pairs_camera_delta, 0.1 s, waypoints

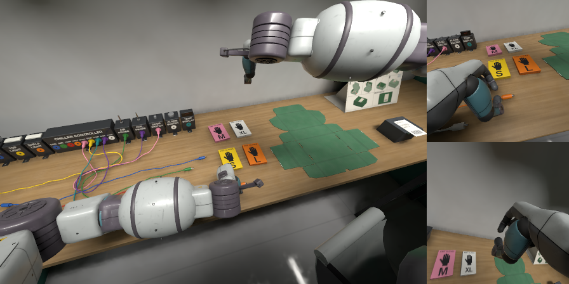R 125 -246 620, 4 39 92, 12 -92 38, 6, tips 24 40 133, 26 78 136, 9 54 93. L 93 171 695, 39 51 77, 36 68 -63, 6, tips 24 -39 133, 26 -78 135, 9 -54 93. Base. Head -27 47. Camera 655, 0 -68 -73

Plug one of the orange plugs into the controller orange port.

R: position x=+0 y=+0 z=+0 grip=+1 thumb thumb_x=-1 thumb_y=+0 thumb_z=+0 index index_x=+0 index_y=+0 index_z=+0 middle middle_x=+0 middle_y=+0 middle_z=+0 | L: position x=+20 y=+9 z=+16 rotation rx=+0.0 ry=+4.5 rz=+4.8 grip=+1 thumb thumb_x=+0 thumb_y=+0 thumb_z=+0 index index_x=+0 index_y=+1 index_z=+0 middle middle_x=+0 middle_y=+0 middle_z=+0 | base forward=+0 left=+0 turn_left=-0.1 | head pan=+0.6 tilt=-0.2
